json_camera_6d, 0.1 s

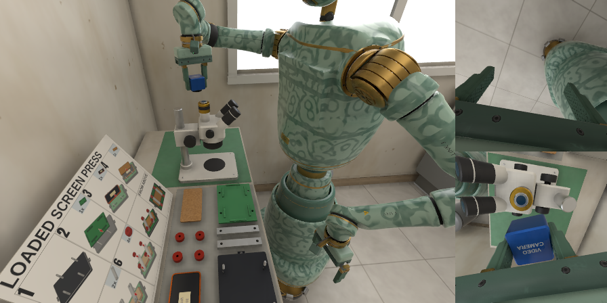R -108 -228 756, 2 83 56, -90 26 -35, 50. L 323 360 726, 2 82 57, -25 -55 80, 110. Base. Camera 1340, -2 -82 -57
{"right": {"position": [-0.108, -0.228, 0.756], "rotation": [0.434, 0.499, -0.750, -0.901, 0.256, -0.350], "gripper": 0.050}, "left": {"position": [0.323, 0.360, 0.726], "rotation": [-0.967, 0.159, -0.197, -0.252, -0.547, 0.798], "gripper": 0.110}, "base": [0.000, 0.000, 0.000]}

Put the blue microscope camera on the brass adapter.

{"right": {"position": [-0.086, -0.214, 0.731], "rotation": [0.685, 0.397, -0.611, -0.729, 0.397, -0.558], "gripper": 0.040}, "left": {"position": [0.323, 0.361, 0.726], "rotation": [-0.967, 0.158, -0.197, -0.252, -0.548, 0.797], "gripper": 0.110}, "base": [0.000, 0.000, 0.000]}
